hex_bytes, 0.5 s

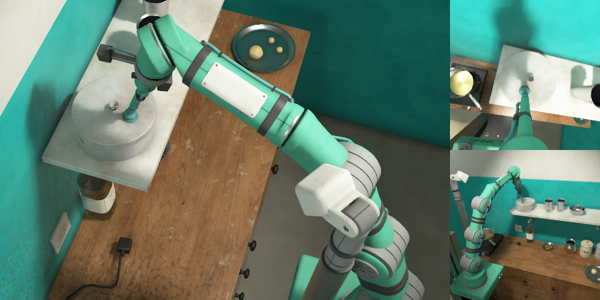R -143 1172 780, -28 95 15, -6 -17 98, 40. Camera 1704, 4 86 51, 100 -5 0

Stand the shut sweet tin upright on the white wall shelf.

7BA7CC75D800800800000
